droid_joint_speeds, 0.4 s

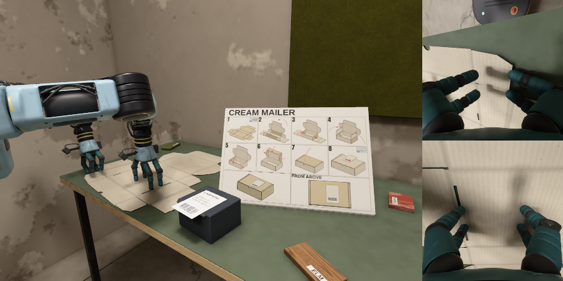R joints 94 22 -111 90 -85 71 155, 476 -59 16, 0 0 -100, -1 100 0, 91, tips 19 -53 131, 19 53 131, -19 53 131, -19 -53 131. L joints 99 65 -119 125 92 -53 -34, 370 166 16, 0 -34 -94, -1 94 -34, 41, tips 19 29 113, 19 -28 112, -19 -28 112, -19 30 114. Torso joints 614. Base. Camera 90 -826 374, 65 71 -26, 73 -69 -4

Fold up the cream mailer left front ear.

[0.00, 0.00, 0.00, 0.00, 0.00, 0.00, 0.00, 0.22, -0.001, 0.003, 0.000, 0.000, 0.000, 0.000, 0.000, -0.002, -0.003, 0.000, 0.000, 0.000, 0.23, -0.16, 0.09, 0.07, 0.19, -0.13, 0.22, 0.65, 0.000, -0.003, -0.003, 0.000, 0.000, 0.000, 0.000, 0.000, 0.000, 0.000, 0.000, 0.000, -0.002, 0.000, 0.000, 0.000]
